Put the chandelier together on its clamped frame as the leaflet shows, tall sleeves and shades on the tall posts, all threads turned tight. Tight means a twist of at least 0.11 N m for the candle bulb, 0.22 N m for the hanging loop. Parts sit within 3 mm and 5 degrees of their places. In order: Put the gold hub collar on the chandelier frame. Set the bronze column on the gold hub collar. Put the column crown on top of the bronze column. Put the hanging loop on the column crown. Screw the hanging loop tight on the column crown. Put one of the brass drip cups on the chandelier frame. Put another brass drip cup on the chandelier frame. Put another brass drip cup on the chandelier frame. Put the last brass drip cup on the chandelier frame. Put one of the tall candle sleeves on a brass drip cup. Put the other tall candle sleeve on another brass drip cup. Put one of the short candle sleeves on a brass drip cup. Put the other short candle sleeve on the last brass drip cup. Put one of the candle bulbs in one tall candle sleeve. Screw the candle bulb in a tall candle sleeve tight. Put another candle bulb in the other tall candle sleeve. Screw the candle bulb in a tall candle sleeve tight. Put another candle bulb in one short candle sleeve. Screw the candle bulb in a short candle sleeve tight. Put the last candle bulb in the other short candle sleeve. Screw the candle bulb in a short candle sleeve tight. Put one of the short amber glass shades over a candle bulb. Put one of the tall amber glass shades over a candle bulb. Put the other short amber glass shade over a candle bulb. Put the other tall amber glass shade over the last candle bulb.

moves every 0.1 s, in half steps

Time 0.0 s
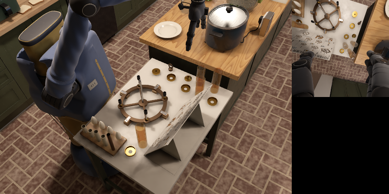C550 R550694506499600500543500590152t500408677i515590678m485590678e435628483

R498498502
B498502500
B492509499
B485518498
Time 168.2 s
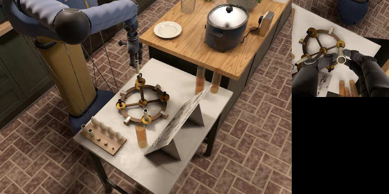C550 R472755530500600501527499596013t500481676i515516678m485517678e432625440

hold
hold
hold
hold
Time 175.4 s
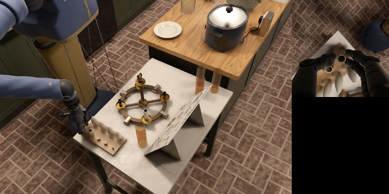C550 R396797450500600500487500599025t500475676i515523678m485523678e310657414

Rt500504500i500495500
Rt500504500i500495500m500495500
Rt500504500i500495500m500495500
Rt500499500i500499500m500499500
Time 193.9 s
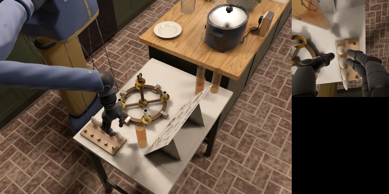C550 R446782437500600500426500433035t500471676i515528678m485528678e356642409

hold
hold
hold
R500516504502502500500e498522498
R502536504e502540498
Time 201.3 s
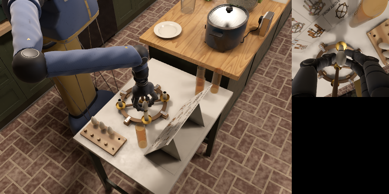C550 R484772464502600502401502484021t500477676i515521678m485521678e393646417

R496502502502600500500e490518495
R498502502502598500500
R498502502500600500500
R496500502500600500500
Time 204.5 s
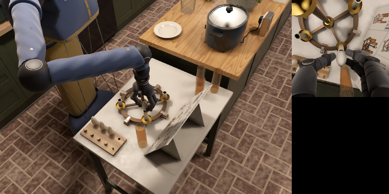C550 R483772464498600499595501470027t500475676i515524678m485524678e393657417

R500494500500404500500
R500496502500402500500m500502500
R500498502500400500500t500499500e500488500
R500496502500400500500t500498500i500501500m500501500
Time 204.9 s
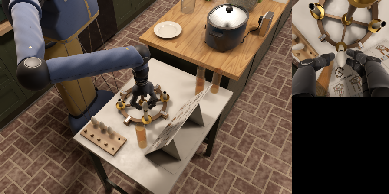C550 R483772464499600499592501539032t500472676i515527678m485527678e393654417

R500494502500400500500
R500500502502400500500e500488498
R502496500502400500500
R500496502500400500500
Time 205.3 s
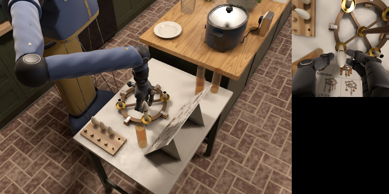C550 R483773463500600500542500591034t500471676i515528678m485527678e394651417

R500494504498402500500e504482500
R500498504498402500500
R502498502500400500500
R500498502500400500500e502486502
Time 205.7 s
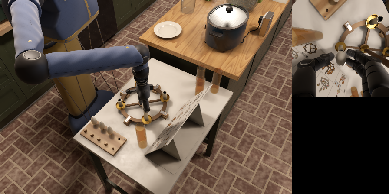C550 R484772464500600500471500596034t500471676i515528678m485527678e395648417

R500496502498400500500
R500496504498402500500
R500496506500400500500e504484502
R498498504500402500500
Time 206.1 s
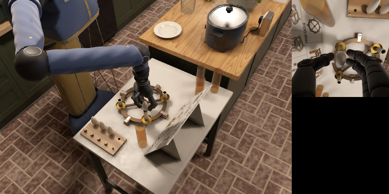C550 R484772464500600500420500560034t500471676i515528678m485527678e396644418

R500496504498404500500
R498498504498406500500
R500498506500406500500
R498498504500404500500
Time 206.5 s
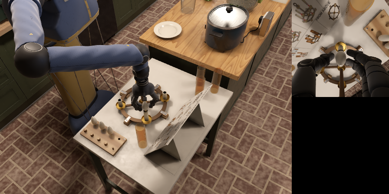C550 R484772464500600500401500485034t500471676i515528678m485527678e397641418

R498496504498402500500
R498496504498402500500
R498496504500400500500
R496498504500400500500e504482504
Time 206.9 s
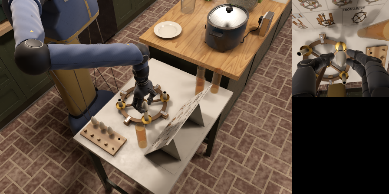C550 R484772464500600500429500430034t500471676i515528678m485527678e398638419

R496496502500400500500
R498496504498400500500
R498498504498400500500e508482505
R498498502500408500500
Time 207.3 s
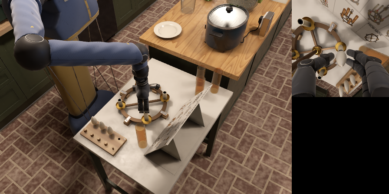C550 R484773465500600500503500400034t500471676i515528678m485527678e400633420

R498496502500442500500
R496498502500478500500
hold
hold
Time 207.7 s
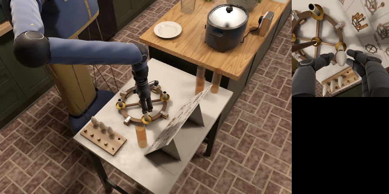C550 R483773465500600500529500404034t500471676i515528678m485527678e400631420

R500496502500506500500t500504500i500496500m500496500
R500496502500512500500i500495500m500495500
R500498504500518500500t500504500i500495500m500495500
R500498504500528500500t500504500i500495500m500495500
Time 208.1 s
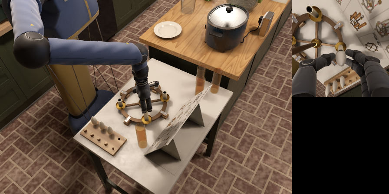C550 R484772465500600500522500402026t500474676i515523678m485523678e400632420

R500498502500554500500t500504500i500495500m500495500e502512500
R498498502500582500500t500501500i500499500m500499500
R500498504500596500500t500503499i500498499m500498499
R500498504500600500500t500507497i500495498m500495498
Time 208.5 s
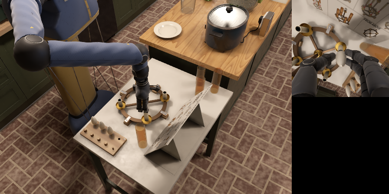C550 R484772464500600500470500405024t500475677i515522678m485522678e399635420

R500498502500602500500t500509497i500494498m500494498e494524494
R500498502500602500500t500508497i500494498m500494498
R500496502500598500500t500508498i500493498m500493498
R498498502500598500500e492522495
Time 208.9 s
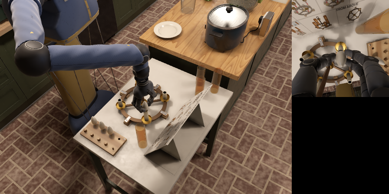C550 R484773464500600500414500449022t500477676i515521678m485521678e398640419

R498496502500598500500
R498496502500598500500
R500498502500598500500e489522493
R498498502500598500500
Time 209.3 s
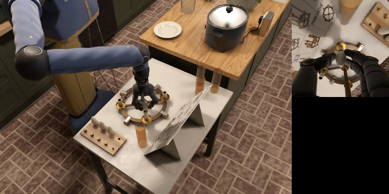C550 R484773464500600500402500518022t500476677i515520678m485520678e396644418

R498498502500598500500
R498498502500598500500e494518496
R498498502500598500500
R498498502500598500500
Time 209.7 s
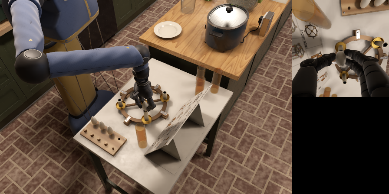C550 R484773464500600500437500578022t500476677i515520678m485520678e395647417

R498498502500600498500e490520495
R498498502500600498500
R498498502502598500500
R496498502502598500500e494518496
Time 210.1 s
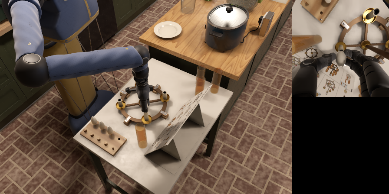C550 R484773464500600500505500600021t500476677i515520678m485520678e393652416

R498498502500598500500
R498498504500598500500
R498498504500598500500
R496498504500598500500e494514498
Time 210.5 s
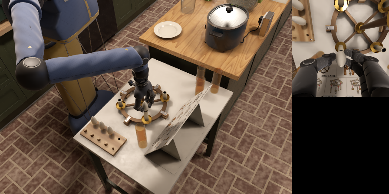C550 R483773464500600500569500572021t500476677i515520678m485520678e392655416

R496498504500598500500
R498498504500598500500
R498498504502598500500e494516498
R498498504502598498500
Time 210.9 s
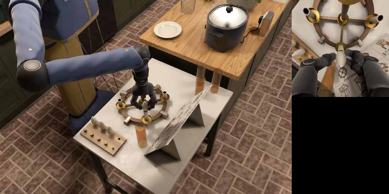C550 R483773464500600500598500518021t500477676i515521678m485521678e392658416

R498498504500598498500
R498498504500598500500
R498498504500594500500e498512500
R498498504500562500500
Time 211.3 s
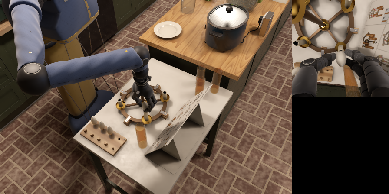C550 R483773464500600500582500442021t500477676i515521678m485521678e391661416

R498498504500526500500
hold
hold
R498496502500492500500t500507497i500495498m500495498
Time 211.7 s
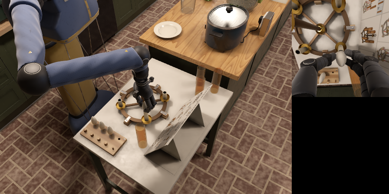C550 R483773464500600500574500433021t500477676i515521678m485521678e391661416

R498494502500482500500t500503499i500498499m500498499e504476500
R498494502500460500500t500499500i500501500m500501500e504466500
R498494502498436500500t500498500i500502500m500502500
R498494502498422500500t500497500i500503500m500503500e500484500
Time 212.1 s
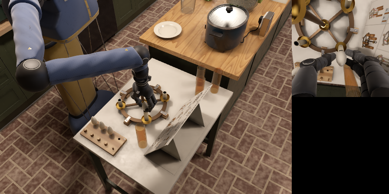C550 R483773464500600500589500455025t500475677i515523678m485522678e392656416

R498498502500412500500t500496500i500504500m500504500
R500498500500406500500i500504500m500505500e502484500
R500500502498402500500
R500494502498400500500t500499500m500502500
